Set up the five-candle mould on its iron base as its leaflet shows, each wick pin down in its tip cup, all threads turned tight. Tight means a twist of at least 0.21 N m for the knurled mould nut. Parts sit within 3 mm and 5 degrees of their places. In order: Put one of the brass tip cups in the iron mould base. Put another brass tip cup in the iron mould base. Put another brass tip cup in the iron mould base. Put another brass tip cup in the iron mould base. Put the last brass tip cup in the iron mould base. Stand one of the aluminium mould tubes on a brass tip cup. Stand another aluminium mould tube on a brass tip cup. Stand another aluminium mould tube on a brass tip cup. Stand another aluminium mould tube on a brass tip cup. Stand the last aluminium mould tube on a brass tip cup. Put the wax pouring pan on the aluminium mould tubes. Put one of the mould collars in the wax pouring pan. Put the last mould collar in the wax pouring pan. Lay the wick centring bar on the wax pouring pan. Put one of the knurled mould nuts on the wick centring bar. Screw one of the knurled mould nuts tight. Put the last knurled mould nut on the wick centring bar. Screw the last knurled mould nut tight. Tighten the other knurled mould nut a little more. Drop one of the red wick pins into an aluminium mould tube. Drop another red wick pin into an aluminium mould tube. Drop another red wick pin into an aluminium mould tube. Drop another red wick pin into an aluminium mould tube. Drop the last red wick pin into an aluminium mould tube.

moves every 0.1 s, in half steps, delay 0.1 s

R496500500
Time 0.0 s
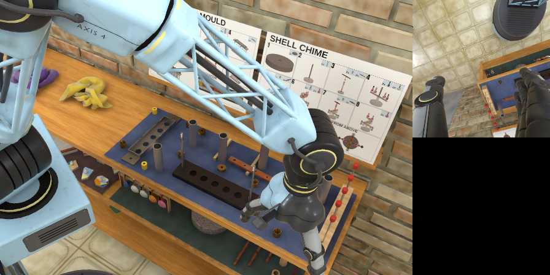C545 R543687362500600499443501582152t500408676i530590678m500590678r470590678e446547361

Ri500503499r500503499
Ri500513494r500513494
Ri500520490r500520490
Ri500528482r500528482
Ri500522485r500522485
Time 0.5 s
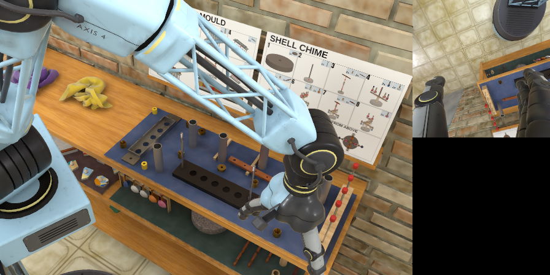C545 R543687361500600499443501582152t500408676i530601674m500590678r470601674e446547361

Ri500515489r500515489
Ri500508494r500508494
hold
hold
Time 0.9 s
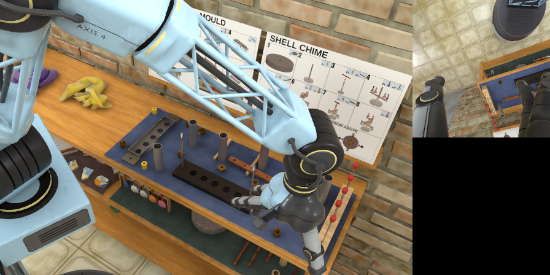C545 R543687361500600499443501582152t500407676i530624657m500590678r470624657e446547361

R496498506500502500500t500504500m500497500
R497496512500506500500t500507500m500493500
R497490524500514500500t500510500m500490500
R496484538500522500500t500511500m500489500
R495476552500528500500t500510499m500490499
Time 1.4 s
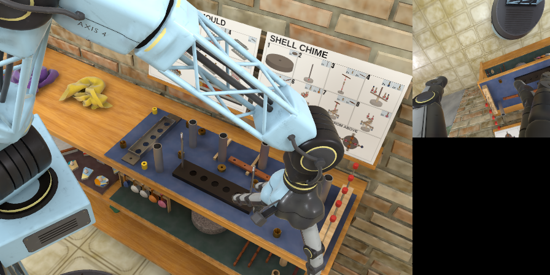C545 R543686364500600499447500585146t500414676i530623658m500583679r470623658e446547363

R495474562500532500500t500508499m500490499
R497472566500534500500t500507499m500490499
R497472568500536500500t500506500m500489500
R497472566500536500500t500507500m500489500
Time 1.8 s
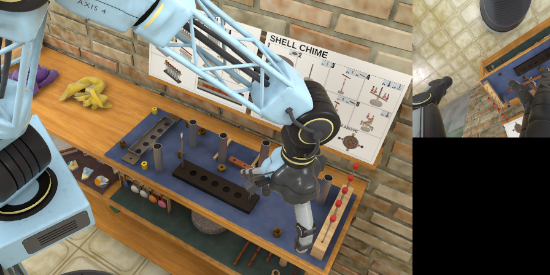C545 R542680375500600500467500595122t500425676i530623658m500570678r470623658e444544370

R495472564500536500500t500507500m500488500
R497474556502532500500t500508500m500488500
R496476548502530500500t500509500m500488500
R496482532502524500500t500509500m500488500
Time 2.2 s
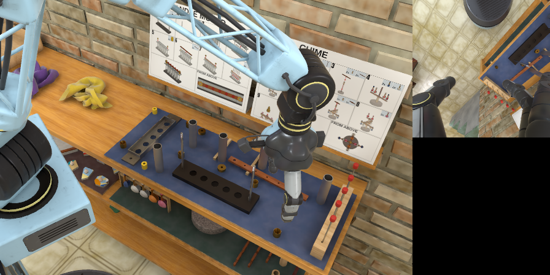C545 R542675389500600499492501600101t500432676i530623658m500556678r470623658e442542377

R497488516502516500500t500509500m500488500
R498494498t500509500m500488500
R497498488502502500500t500509500m500488500
Rt500509500m500488500
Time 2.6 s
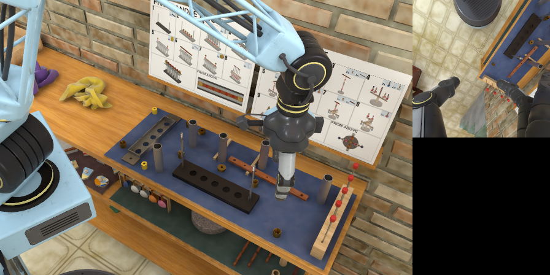C545 R542672395500600500505500600078t500441676i530623658m500543678r470623658e441541379

Rt500510500m500489500
Rt500511500m500495500
Rt500512500m500496500
Rt500512500
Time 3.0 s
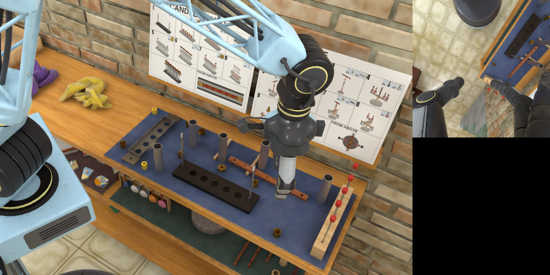C545 R542672393500600500505500600057t500450676i530623658m500531678r470623658e441541379

Rt500512500
Rt500504500
Rt500507498i500499500m500487497r500499500
Rt500502500i500501499m500500501r500501499
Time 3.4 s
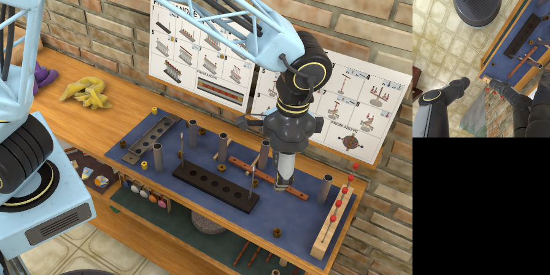C545 R542672395500600500505500600041t500464676i530623658m500528678r470623658e441541379

Rt500505500i500502498m500502501r500502498
hold
R494500504i500505496m500503500r500505496
R492500502t500502500
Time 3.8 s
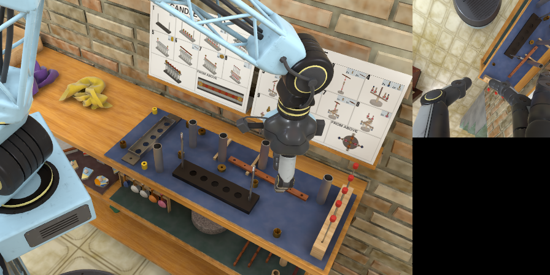C545 R542672394500600500505500600036t500468676i530622660m500527678r470622660e441541379

Ri500503497r500503497
Ri500501499r500501499
hold
hold
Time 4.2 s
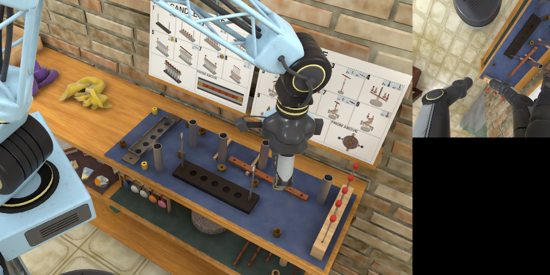C545 R542672394500600500505500600035t500469676i530625657m500528678r470625657e440541379

hold
hold
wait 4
R498502498
hold
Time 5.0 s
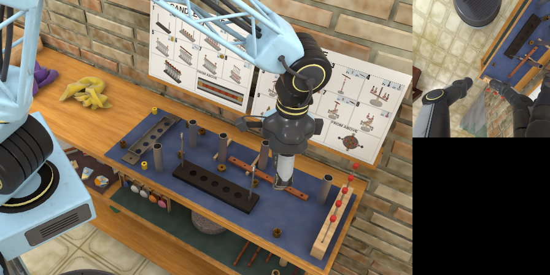C545 R542672394500600500505500600035t500469676i530625656m500528678r470625656e440541379

R498500498
hold
R496500498
R498506500500502500500
R500516504500506500500
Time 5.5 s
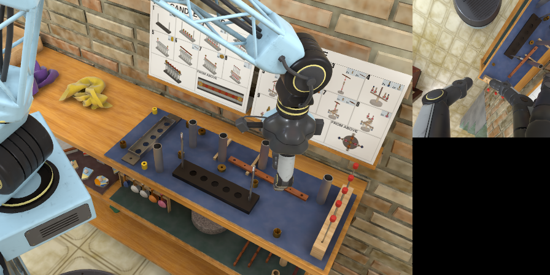C545 R542672394500600500505500600035t500469676i530625656m500528678r470625656e440541379

R505536510500510500500
R507564518500518500500
R511586523500526500500
R516598529500530500500
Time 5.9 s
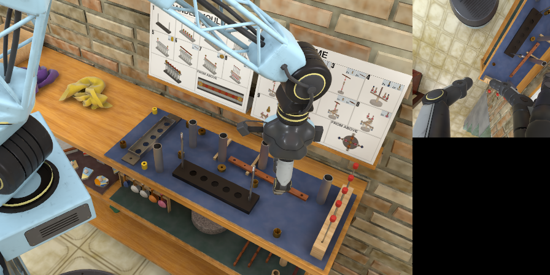C545 R543679396500600500513500599035t500469676i530625656m500528678r470625656e445543378

R518604529500532500500
R518606531500532498500
R518608531500532498500
R516606531500532498500e598564527
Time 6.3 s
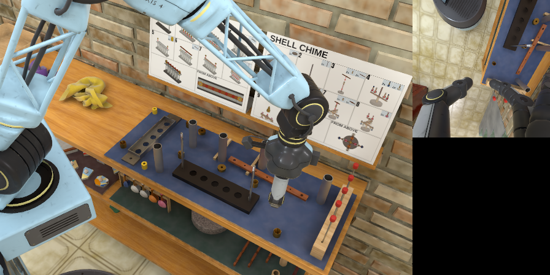C545 R547700402499600500535500594035t500469676i530625656m500528678r470625656e461551380

R518606531500532498500e594568531
R518606529500532498500
R518608531500532498500
R518608531500532498500
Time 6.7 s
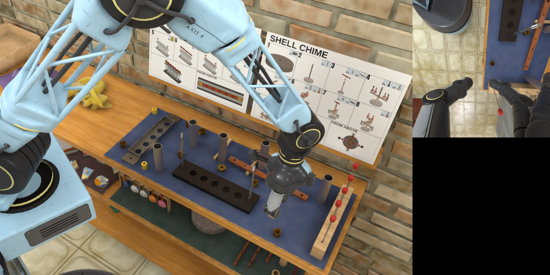C545 R551722409499600500555500583035t500469676i530625656m500528678r470625656e478563385

R518608531500532498500
R518606529500532498500
R516600529500530498500
R513590525500526498500
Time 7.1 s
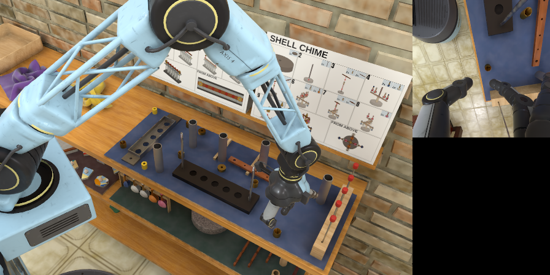C545 R555744415499600500573501568035t500469676i530625656m500528678r470625656e492577394

R509570518500520496500
R505546510
R502522502500504498500
R500508500
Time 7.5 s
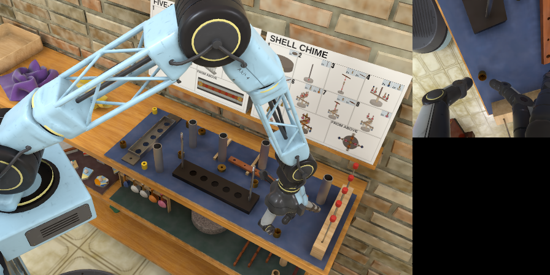C545 R557759419500600500582500557035t500469676i530625656m500528678r470625656e500588400

hold
hold
R496500500
hold
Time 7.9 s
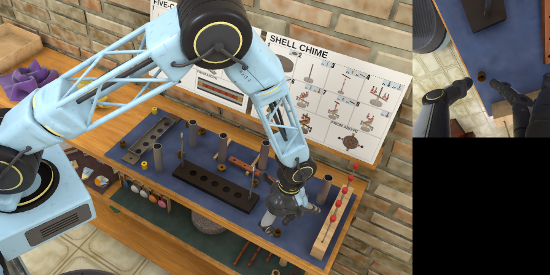C545 R557760419500600500582500557035t500469676i530625656m500528678r470625656e501589401

hold
hold
R498506500
R500514500
R500524502
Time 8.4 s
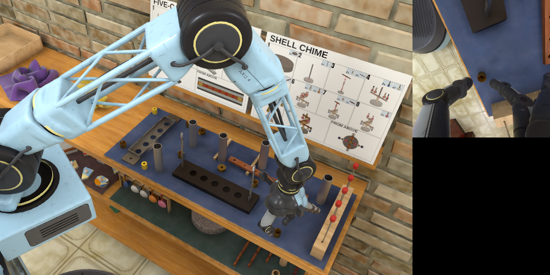C545 R557760419500600500582500557035t500469676i530625656m500528678r470625656e501589401

R500530502500500498500
R498528500
R498520498
hold
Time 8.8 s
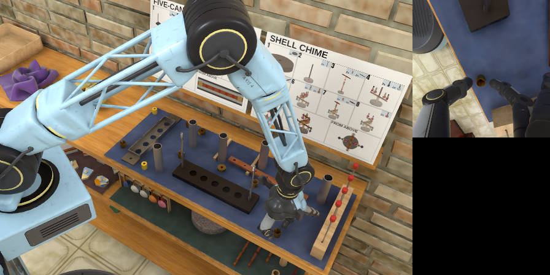C545 R558766420500600500582500557035t500469676i530625656m500528678r470625656e503593402

R498502500
hold
hold
Rt500502500m500499500
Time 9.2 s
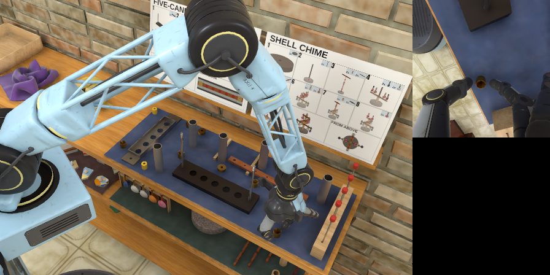C545 R558767420500600500582500557035t500469676i530625656m500528678r470625656e504594402

R498500498t500505500m500495500
Rt500508500m500492500
Rt500511500m500489500
Rt500501500m500498500
Rt500505498i500496503m500493497r500496503
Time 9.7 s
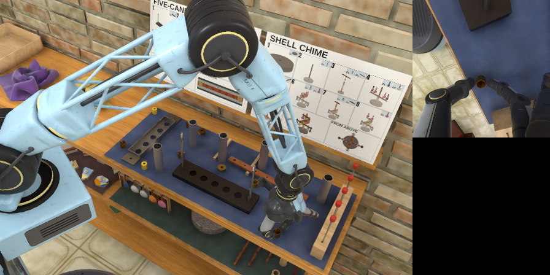C545 R558767419501600500582500557022t500476676i530625656m500521678r470625656e504594402

Rt500509496i500493506m500485494r500493506
Rt500513495i500493506m500480492r500493506
Ri500492506m500482493r500492506
R498492500t500513495i500492506m500482493r500492506
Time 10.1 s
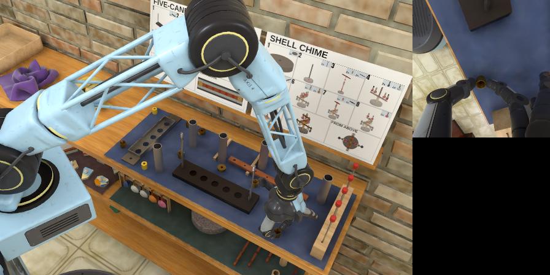C545 R558767419500600500582500557018t500477675i530620661m500519677r470620661e504594402

R496482500i500492506r500492506
R488464503t500513496i500492505r500492505
R476448505502502500500i500492505r500492505
R460430510i500492505r500492505
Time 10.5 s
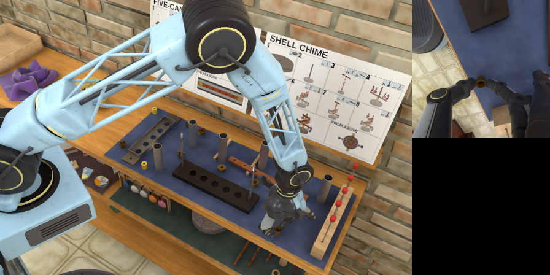C545 R557763420501600500582500557018t500478675i530611668m500519677r470611668e502591402

R449420515500504498500i500492505r500492505
R437418523500504498500i500492505r500492505
R431418528500504498500
R429418528502504500500
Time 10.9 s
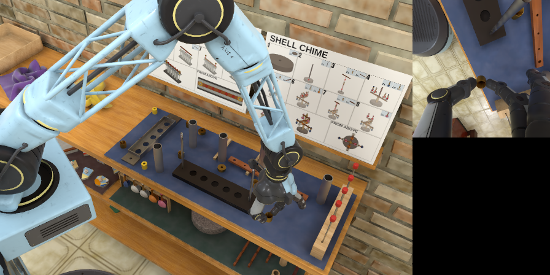C545 R547748423502600501584498555018t500478675i530601674m500519677r470601674e491576403

R429420530502504500500
R430426538500504500500i500500499r500500499
R430432548500504500500
R435448561500506500500
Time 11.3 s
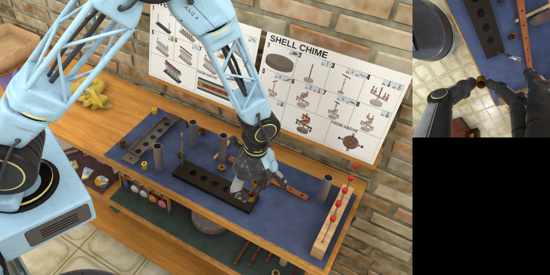C545 R533731429504600502585496552018t500478675i530598676m500519677r470598676e474561406

R441466569498508502500i500497501r500497501
R454498580498508502500
R466528586498508502500
R478558577498510502500
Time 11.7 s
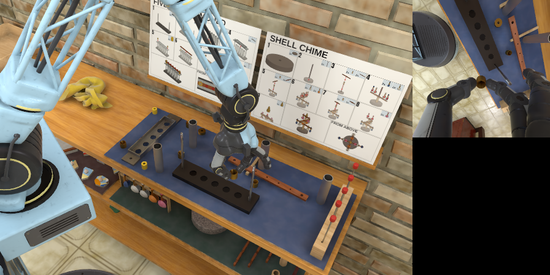C545 R522724442504600501588496548018t500478675i530596676m500519677r470596676e463554415

R489578565500510502500
R497592550500512504500
R500598536500512504500
R503598520502512502500
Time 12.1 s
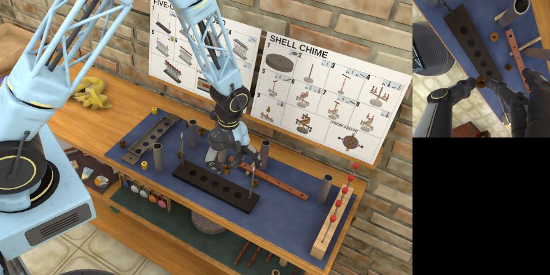C545 R519738457502600500591498541018t500478675i530595676m500519677r470595676e471564429

R505590510502510500500
R502570500502508500500
R502548500502504500500
R500526498502502500500
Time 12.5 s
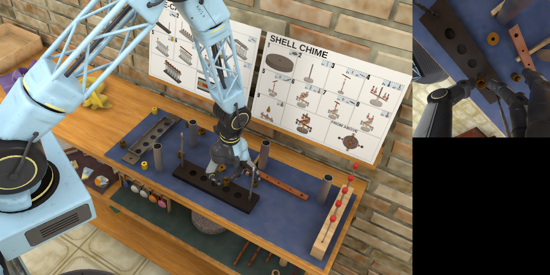C545 R520757460500600500594500534018t500478675i530595676m500519677r470595676e482578437

R498512498
hold
hold
hold
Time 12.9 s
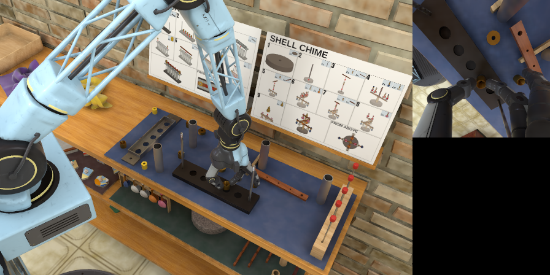C545 R520760460500600500594500533018t500478675i530595676m500519677r470595676e485581437

hold
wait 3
R498502498498500500500
R500504498
R500508500496500500500
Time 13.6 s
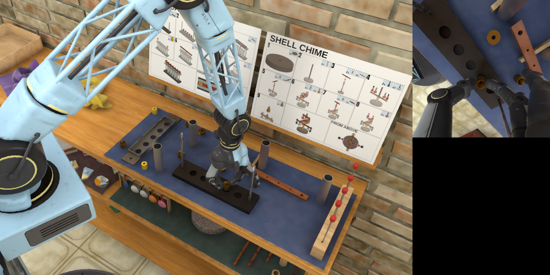C545 R520760459500600500594500533018t500478675i530595676m500519677r470595676e484581437

R498510500
R498508500
R498506498
R498504498
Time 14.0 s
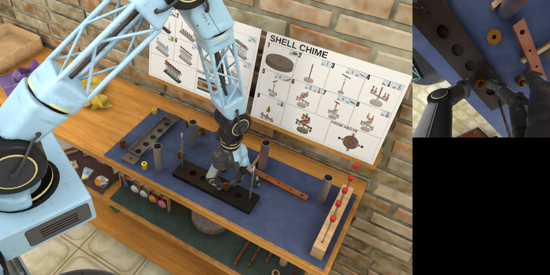C545 R520762459500600498594501533018t500478675i530595676m500519677r470595676e484582440

R496504498
R496502500
R498502500
R500502500
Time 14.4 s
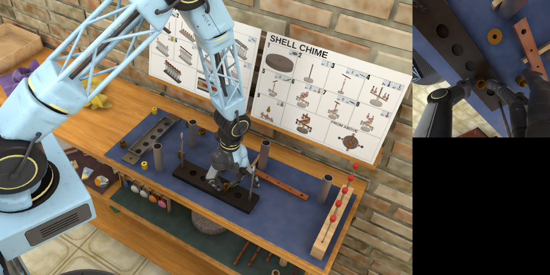C545 R520762459500600498594501533018t500478675i530595676m500519677r470595676e485583440

R502502500
R500500498
R498500496
R496500498
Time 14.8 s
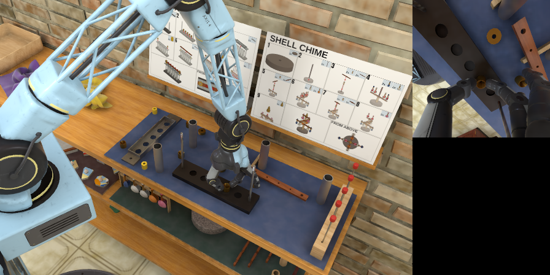C545 R521763459500600498594501533018t500478675i530595676m500519677r470595676e485583440

R494502500
hold
R498502500
R500500500
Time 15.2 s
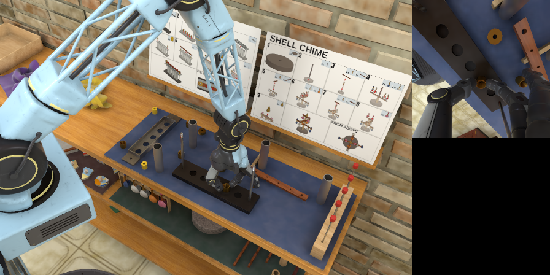C545 R520763459500600498594501533018t500478675i530595676m500519677r470595676e485583440

R502500500
R500500498
R498502496
hold
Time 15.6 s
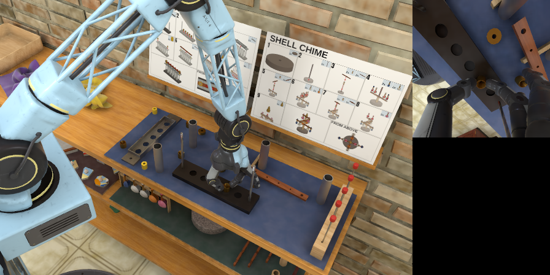C545 R521763459500600498594501533018t500478675i530595676m500519677r470595676e485583440

R498504500
hold
hold
hold
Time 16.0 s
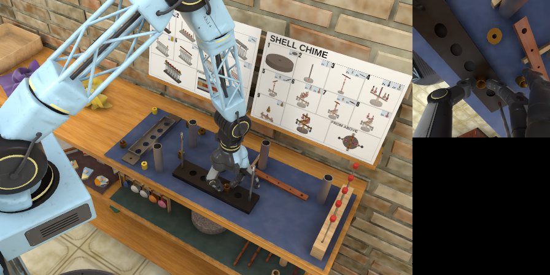C545 R520763459500600498594501533018t500478675i530595676m500519677r470595676e485584440

Rt500510496m500487495
R498502500t500503499m500495499
Rt500499500m500501500
R498498498
R498490498t500499500
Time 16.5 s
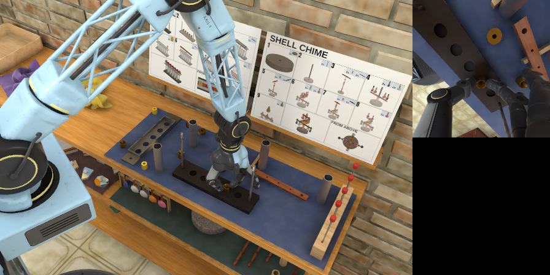C545 R520764459500600498594501533020t500477676i530595676m500521678r470595676e485584440

R496482498t500499500m500500499
R486468503500498500500t500497500m500502500
R474452505502494500500t500494500i500512494m500506500r500512494
R454438510504486500500t500494500i500520489m500506501r500520489
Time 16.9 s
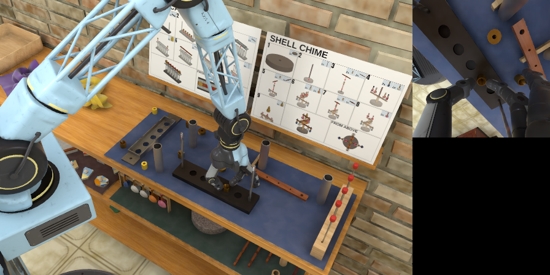C545 R520760459500600498594501534022t500476676i530595676m500521677r470595676e483581439

R437432515506482500500i500520488r500520488
R425434524508478502500i500517488r500517488
R422436532508476502500i500512491m500502500r500512491
R420444542508474504500i500509493r500509493
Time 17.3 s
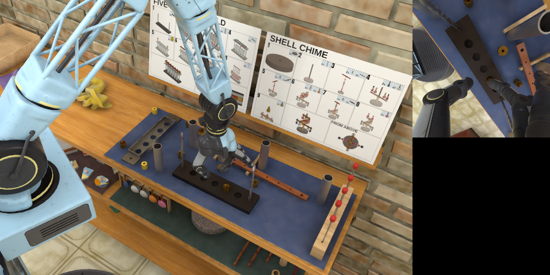C545 R508746463500600503590499545033t500470676i530615664m500527678r470615664e473568434

R421450554508472506500m500501500
R423460564508472506500
R426468572506474506500
R422478576506474508500i500501499
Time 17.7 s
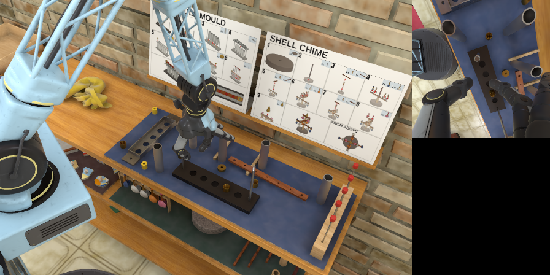C545 R492736473497600508579497561034t500470676i530624658m500528678r470624658e463559430

R420486576506474508500r500501499
R419494570506474508500
R413502566506474508500
R409514561506472508500
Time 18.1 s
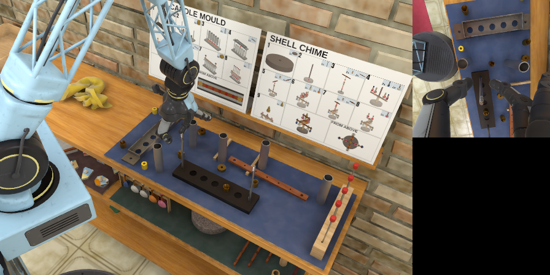C545 R476732488491599510567498575034t500470676i530623658m500528678r470624658e459558434

R409526555504472508500
R410538547505472510500
R410546545505472510500
R412554539505472510500
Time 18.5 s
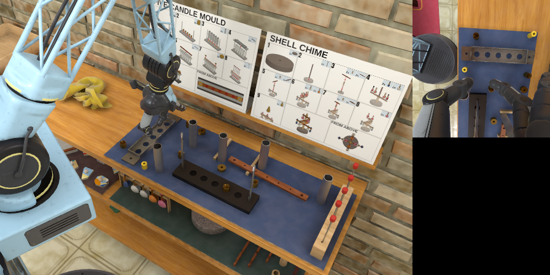C545 R457736500484598510550499586034t500470676i530623658m500528678r470623658e460562442

R412558537504472508500
R416564534504472508500
R420564534502474508500
R431560530502478508500
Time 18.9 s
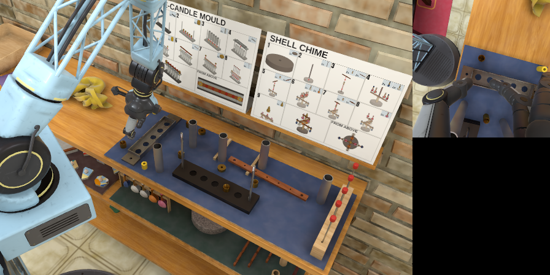C545 R440748507476597508532500595035t500470676i530623658m500528678r470623658e464574456

R445552523502482506500
R467538512502490504500
R482524505502496502500
hold
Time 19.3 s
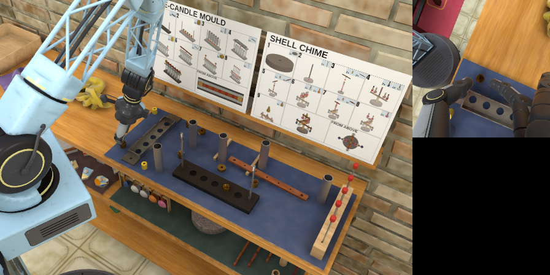C545 R428759512471595505519500598035t500470676i530623658m500528678r470623658e466585467

hold
R498500498500500500500
hold
hold
hold
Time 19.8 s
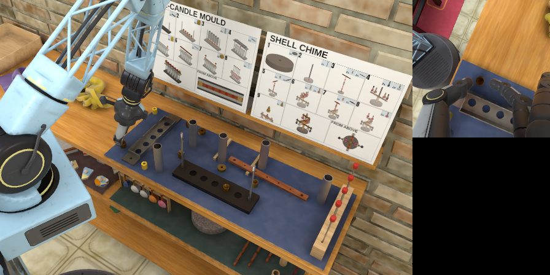C545 R427760512470595506518500598035t500470676i530623658m500528678r470623658e466586467

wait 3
R500502500
hold
hold
R498502498
hold
hold
R498508498
R498514496
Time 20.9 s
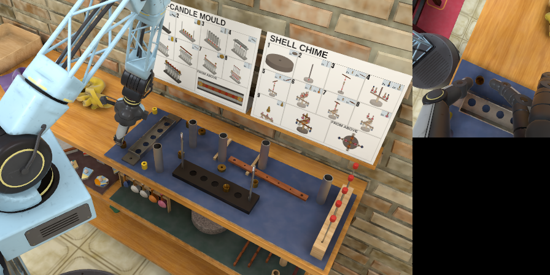C545 R428760512470595506518500598035t500470676i530623658m500528678r470623658e467586467

R498526496
R498532496
R498530496
R498520498
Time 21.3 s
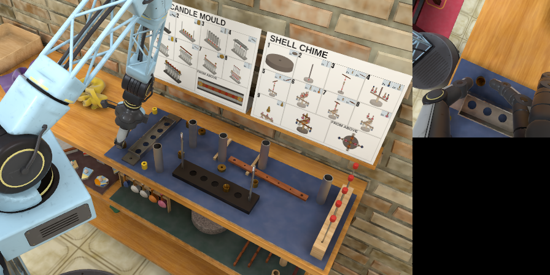C545 R428764512470595505518500598035t500470676i530623658m500528678r470623658e468590470

R498512498
hold
hold
hold
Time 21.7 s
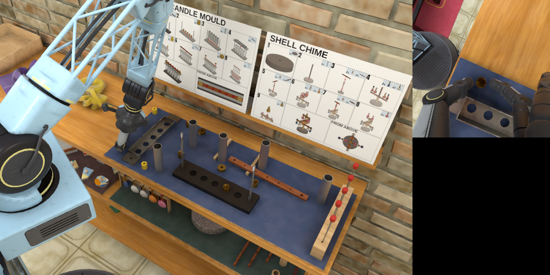C545 R428767512470595505518500598035t500470676i530623658m500528678r470623658e468592471

R496502498t500503500m500497500
Rt500507500m500493500
Rt500510500m500490500
Rt500511500m500489500
Rt500503499i500501499m500495498r500501499
